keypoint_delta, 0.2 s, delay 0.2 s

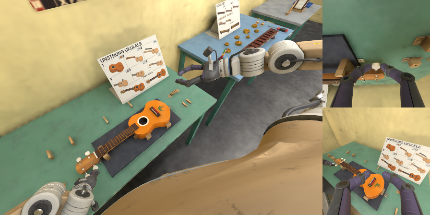R 75 356 405, -84 47 26, 29 0 96, 27, tips 0 -22 146, 0 21 146. L -317 635 88, -38 82 42, -74 -1 -67, 20, tips 0 18 146, 0 -19 146. Base. Head -28 54. Camera 685, 0 81 58, 100 0 0

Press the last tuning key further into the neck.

R500500500499500495501500504t500500500i500500500 L503500497495500496505500505t500503500i500497500 B500500500
